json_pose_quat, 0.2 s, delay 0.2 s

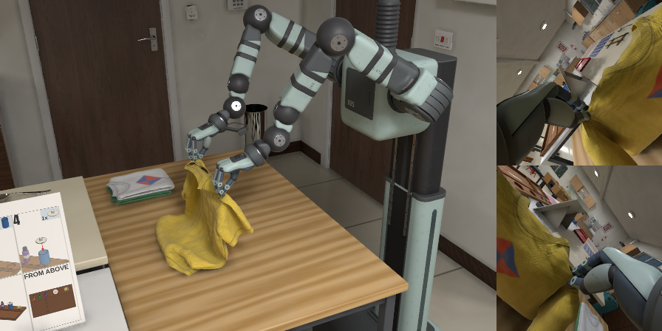R 585 -184 219, 34 5 -94, 93 13 35, 0, tips 12 31 105, 18 41 105, 4 40 105, -10 38 103. L 587 54 222, 35 -4 -93, -93 11 -35, 0, tips 12 -32 104, 18 -42 105, 3 -41 105, -10 -38 103. Base. Camera 978 1209 832, -34 -85 -41, -92 39 -3
{"right": {"position": [0.585, -0.184, 0.219], "rotation": [0.115, 0.647, 0.742, 0.135], "gripper": 0.000, "thumb": [0.012, 0.031, 0.105], "index": [0.018, 0.041, 0.105], "middle": [0.004, 0.040, 0.105], "ring": [-0.010, 0.038, 0.103]}, "left": {"position": [0.587, 0.054, 0.222], "rotation": [0.120, -0.654, 0.735, -0.135], "gripper": 0.000, "thumb": [0.012, -0.032, 0.104], "index": [0.018, -0.042, 0.105], "middle": [0.003, -0.041, 0.105], "ring": [-0.010, -0.038, 0.103]}, "base": [0.000, 0.000, 0.000]}

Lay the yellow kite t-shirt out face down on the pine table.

{"right": {"position": [0.547, -0.186, 0.184], "rotation": [0.107, 0.637, 0.752, 0.133], "thumb": [0.018, 0.067, 0.083], "index": [0.015, 0.019, 0.093], "middle": [0.004, 0.029, 0.099], "ring": [-0.010, 0.039, 0.103]}, "left": {"position": [0.550, 0.055, 0.186], "rotation": [0.117, -0.642, 0.747, -0.131], "thumb": [0.018, -0.067, 0.084], "index": [0.015, -0.020, 0.094], "middle": [0.004, -0.031, 0.099], "ring": [-0.010, -0.038, 0.102]}}
